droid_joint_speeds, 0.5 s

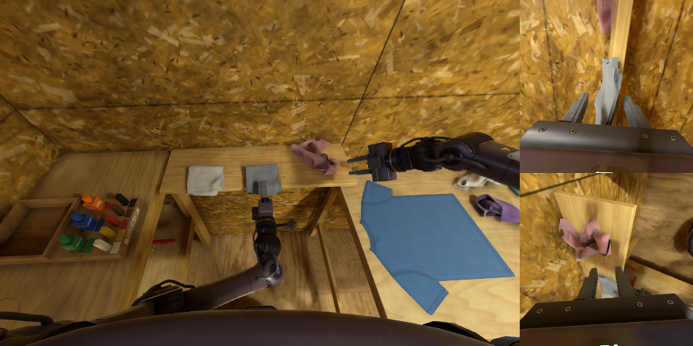R joints 97 73 -119 94 -29 19 -167, 570 -314 1112, 44 51 -74, -83 -9 -56, 30. L joints 15 -1 -73 57 70 -5 -60, 549 -16 1004, 100 5 0, 0 0 -100, 60. Torso joints 931. Base. Head 0 52. Camera 131 -3 1635, 62 0 -79, 0 -100 0

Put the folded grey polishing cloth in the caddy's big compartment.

[0.00, 0.00, 0.00, 0.00, 0.00, 0.00, 0.00, 0.73, -0.01, 0.07, -0.02, 0.18, 0.02, -0.05, -0.10, 0.67, 0.000, 0.000, 0.000, 0.000, 0.00, 0.00]
